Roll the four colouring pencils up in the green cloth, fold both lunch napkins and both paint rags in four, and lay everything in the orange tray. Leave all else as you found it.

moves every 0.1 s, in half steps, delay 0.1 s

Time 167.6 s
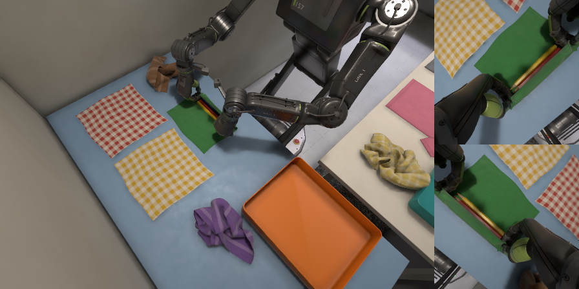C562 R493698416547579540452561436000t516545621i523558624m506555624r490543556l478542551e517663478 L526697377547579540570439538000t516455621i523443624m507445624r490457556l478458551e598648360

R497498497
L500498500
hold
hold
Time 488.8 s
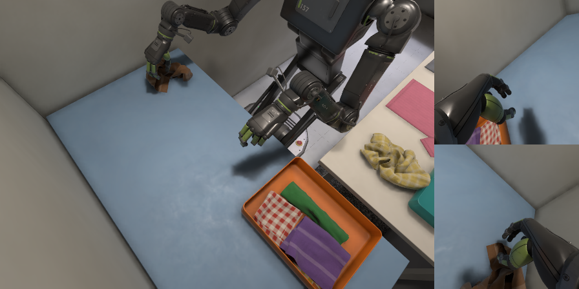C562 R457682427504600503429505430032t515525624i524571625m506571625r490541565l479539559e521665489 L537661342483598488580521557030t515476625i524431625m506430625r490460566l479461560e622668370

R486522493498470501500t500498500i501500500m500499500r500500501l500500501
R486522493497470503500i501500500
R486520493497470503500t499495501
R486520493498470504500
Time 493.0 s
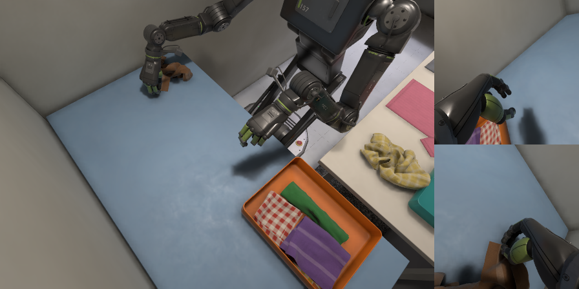C562 R451704426506599516467517407003t516541622i523559624m506560623r490540561l479539555e513658486 L537661342483598488580521557030t515476625i524431625m506430625r490460566l479461560e622668370

R506500511493500504500t501513496i500495499m500494498r500501498l500501498
R505500509491500505500t502518493i499492498m500491497r500500497l501500497
R504500505491500502500i499493498r500500497l501500497
R501498502494500502500m500495498r500500497
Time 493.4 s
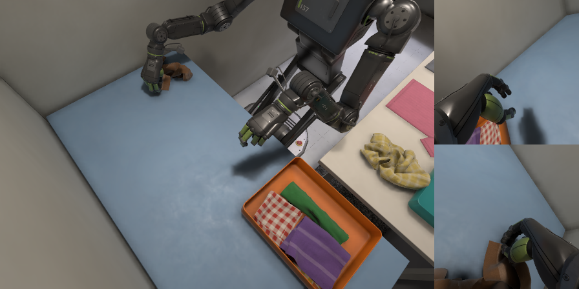C562 R451704428503599510467511406000t516546620i523557624m506556623r490541563l479539557e515661489 L537661342483598488580521557030t515476625i524431625m506430625r490460566l479461560e622668370

R503498500494500502500t501505498m500497499l500500498
Ri499495498m500497499r500500497l500500498
Rt501506498l500500498
Rr499501497l500501498
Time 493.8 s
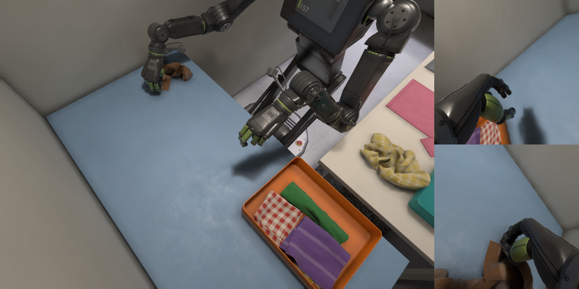C562 R451704427502600506467506406000t516548619i523556624m506553622r491540560l479539554e516662491 L537661342483598488580521557030t515476625i524431625m506430625r490460566l479461560e622668370

Ri499494498m500497499l500501498
hold
Rr500501499l500501499
Rt501507497
R503490500498502501500r500501499l500501499
R503484500r500501499
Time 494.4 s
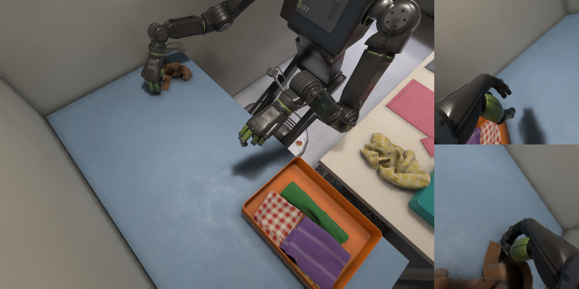C562 R451704427502600506467506406000t516549620i523556624m506553622r490542557l478541551e516662491 L537661342483598488580521557030t515476625i524431625m506430625r490460566l479461560e622668370

R503482500498504501500
R503482500498504501500
R503482500497502500500
R503484500496502501500m500497499
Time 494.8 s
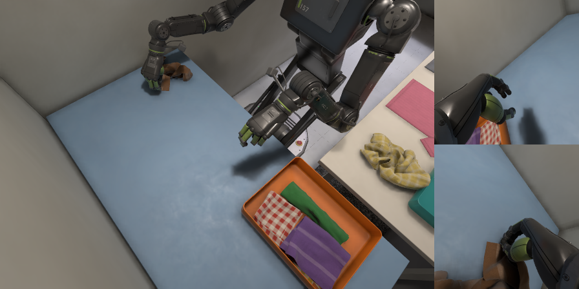C562 R451701427501600505464505407000t516549620i523556624m506553622r490543556l478541551e517662491 L537661342483598488580521557030t515476625i524431625m506430625r490460566l479461560e622668370

R503488500
Rt499493505i501499502m500500503r500498510l501498509
Rm500500503
Rt498495504i500497501m500498502
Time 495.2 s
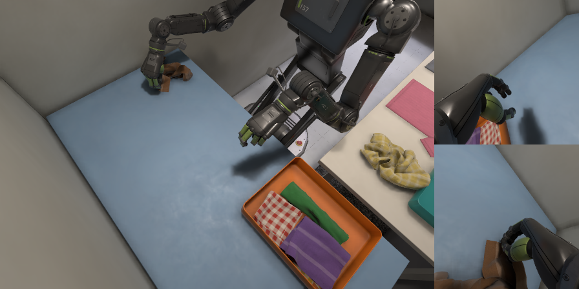C562 R451699427501600503463503407000t517548621i523557625m506553624r490542558l478541553e517662492 L537661342483598488580521557030t515476625i524431625m506430625r490460566l479461560e622668370

Rt499502501i500493499m500495500
R503496500t499498501i500501500m500506500
R506492501500496500500t499482500i500516500m500514499
R510486502498490501500t499478499i500517500m500520499
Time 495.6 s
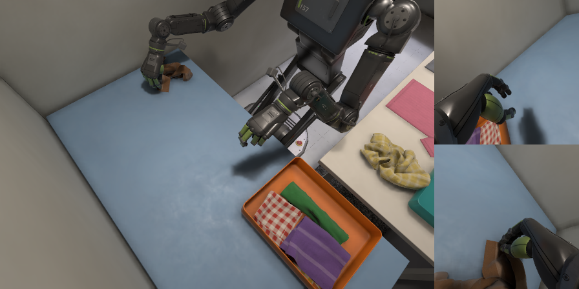C562 R451699427501600503463503407000t516543625i524553626m506552626r490541566l479539560e517662492 L537661342483598488580521557030t515476625i524431625m506430625r490460566l479461560e622668370

R511484504498488501500i500515500m500515500
R511486507498488501500
R511490507498486501500m500503500
R512492508497484500500
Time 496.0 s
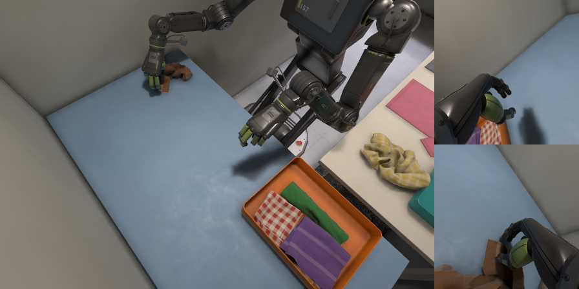C562 R453697428500600502471502404035t515522624i524572626m506572625r490541566l479539560e516662494 L537661342483598488580521557030t515476625i524431625m506430625r490460566l479461560e622668370

R513496513497484500500
R511500514498484501500
R512504511500484500500
R510506510500486500500
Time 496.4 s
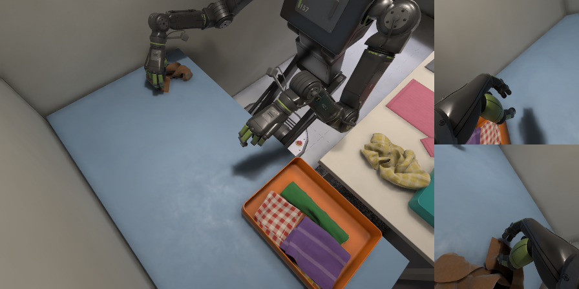C562 R455696430499600500483500401037t515521624i524573626m506573625r490541566l479539560e516662496 L537661342483598488580521557030t515476625i524431625m506430625r490460566l479461560e622668370

R507510505500492500500
R503512503
R503512500
R503512500
